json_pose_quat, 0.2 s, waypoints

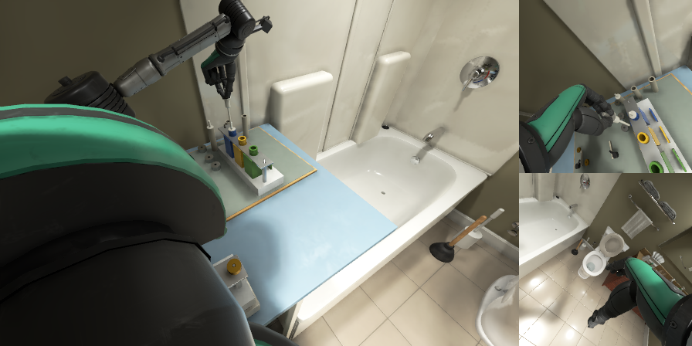R 423 -420 512, 0 0 -100, 100 0 0, 96, tips 15 -12 123, 21 106 124, 4 106 125, -13 107 122, -28 104 102. L 394 613 303, 0 1 -100, 3 -100 -1, 0, tips 15 -39 124, 24 -52 125, 6 -52 125, -10 -41 60, -22 -40 55. Base. Head 50 42. Camera 68 63 558, 46 57 -69, 76 -65 -2
{"right": {"position": [0.423, -0.420, 0.512], "rotation": [0.001, -0.707, -0.707, 0.001], "gripper": 0.096, "thumb": [0.015, -0.012, 0.123], "index": [0.021, 0.106, 0.124], "middle": [0.004, 0.106, 0.125], "ring": [-0.013, 0.107, 0.122], "little": [-0.028, 0.104, 0.102]}, "left": {"position": [0.394, 0.613, 0.303], "rotation": [0.003, -1.000, -0.016, 0.000], "gripper": 0.000, "thumb": [0.015, -0.039, 0.124], "index": [0.024, -0.052, 0.125], "middle": [0.006, -0.052, 0.125], "ring": [-0.010, -0.041, 0.060], "little": [-0.022, -0.040, 0.055]}, "base": [0.000, 0.000, 0.000], "head": [0.866, 0.735]}

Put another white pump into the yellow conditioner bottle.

{"left": {"position": [0.401, 0.594, 0.302], "rotation": [-0.001, -0.998, -0.056, 0.001], "thumb": [0.015, -0.043, 0.123], "index": [0.023, -0.050, 0.124], "middle": [0.007, -0.049, 0.125], "little": [-0.021, -0.040, 0.054]}, "base": [0.000, 0.000, 0.001], "head": [0.864, 0.733]}
